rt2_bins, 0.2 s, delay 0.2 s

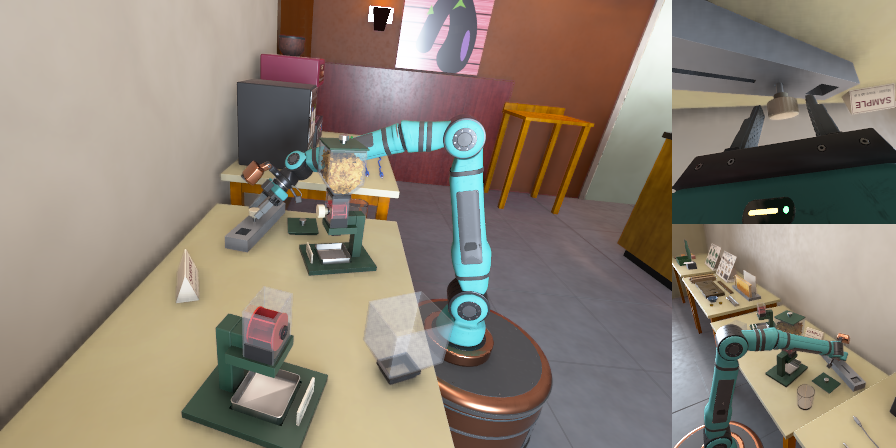R 843 -153 83, 65 27 -71, -38 92 0, 59. Camera 706 1036 600, -11 -90 -42, -99 8 9

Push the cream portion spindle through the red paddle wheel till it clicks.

0 128 128 128 128 128 128 212
